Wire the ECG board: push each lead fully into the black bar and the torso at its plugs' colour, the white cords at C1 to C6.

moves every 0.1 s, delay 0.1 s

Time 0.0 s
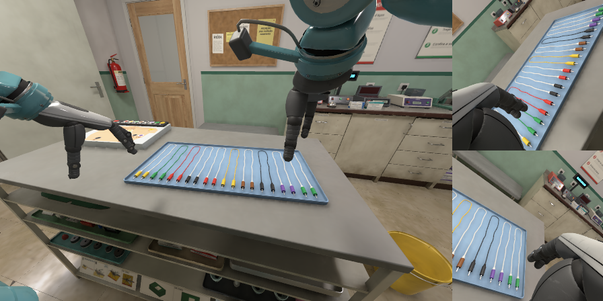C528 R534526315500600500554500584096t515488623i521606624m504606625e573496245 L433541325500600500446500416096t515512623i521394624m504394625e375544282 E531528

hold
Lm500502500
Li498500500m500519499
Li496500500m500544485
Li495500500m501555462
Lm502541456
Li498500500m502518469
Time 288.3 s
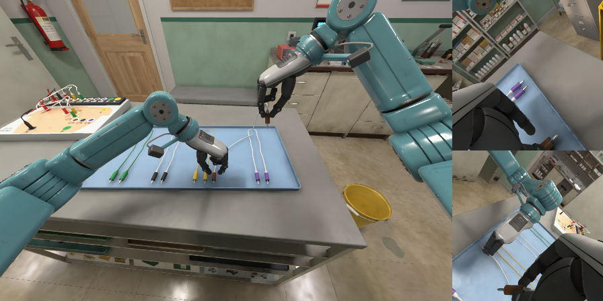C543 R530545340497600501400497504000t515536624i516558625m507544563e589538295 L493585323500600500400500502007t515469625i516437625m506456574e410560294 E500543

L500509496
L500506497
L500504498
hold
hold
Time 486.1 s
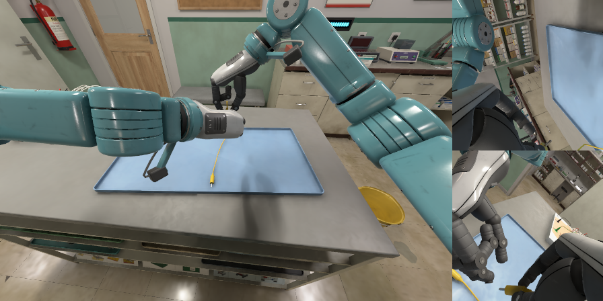C543 R503545341497600501400497504001t515535624i516557625m506545562e571534300 L500548327502550587400500503008t515470624i515436625m506457572e403523294 E500543

R525500500e521502496 L484537488481500500500
R533501499e526502495 L491527495473500501500t500498500i500502500
R538501498 L496518501471500501500t500494499i501506499m500500498
R538501499 L499513503471501500500t499500500i500501500m499500500
R535500499 L500512504471501500500m500500501
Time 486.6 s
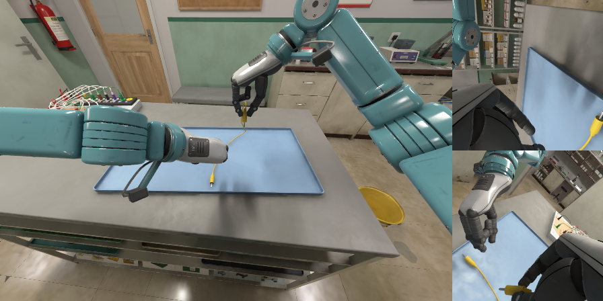C543 R515545341497600501400497504001t515535624i516557625m506545562e581536298 L493564321501572569400499503007t516469624i516437625m506457574e396526290 E500543

R528500499 L501512504471500500500t500503501m500500501
R520500499 L500512504471500500500
R511500500 L500511504474500500500
R504500500 L500510503478500500500
L501508501483500500500
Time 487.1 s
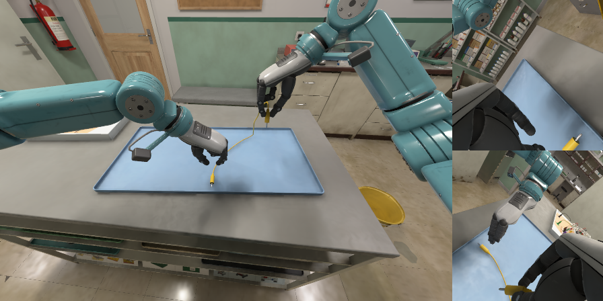C543 R530545340497600501400497504001t515535624i516557625m506545562e590538295 L493572321501598520400500504007t515470625i516438625m506457574e401528293 E500543

L500505501488500500500
L500503501493500500500
hold
hold
hold
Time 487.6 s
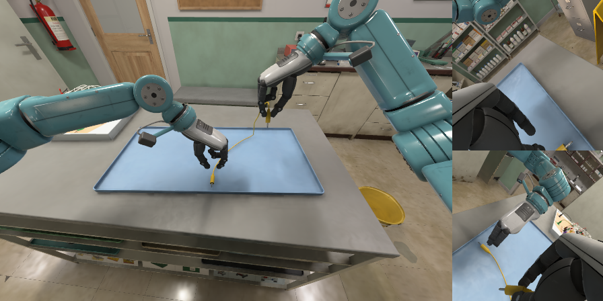C543 R530545340497600501400497504001t515535624i516557625m506545562e590538295 L493575321500600500400500504007t515470625i516438625m506457574e404532295 E500543

L499506498
L498512496
L497517495e497504498
L497518495
L498518495
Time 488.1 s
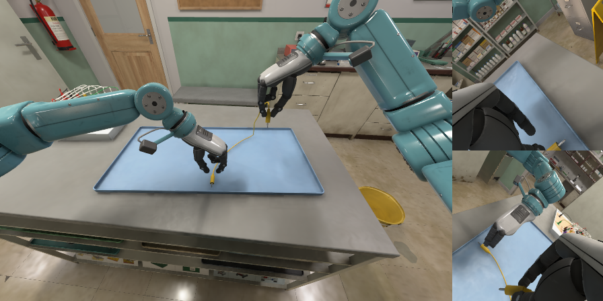C543 R530545340497600501400497504001t515535624i516557625m506545562e590538295 L492579320500600500400500504007t515470625i516438625m506457574e403534295 E500543

L498518496500501500500
L499515498
L500511499
L500507499
L500504500
